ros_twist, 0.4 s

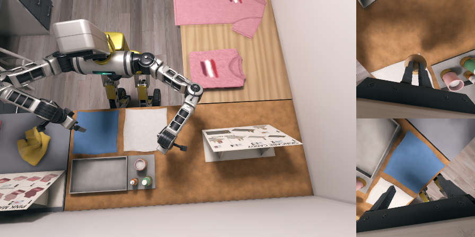R 380 -120 223, 0 0 -100, -57 -82 0, 110. L 466 340 125, -1 0 -100, 84 -55 -1, 15. Base. Camera 577 383 1123, -25 1 -97, -2 100 1

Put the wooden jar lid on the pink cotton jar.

right_twist: {linear: {x: 0.000, y: 0.000, z: 0.000}, angular: {x: 0.00, y: 0.00, z: 0.00}}
right_gripper: {position: 0.110}
left_twist: {linear: {x: 0.138, y: -0.201, z: 0.001}, angular: {x: 0.00, y: 0.00, z: 0.00}}
left_gripper: {position: 0.007}
cmd_vel: {linear: {x: 0.000, y: 0.000}, angular: {z: 0.000}}
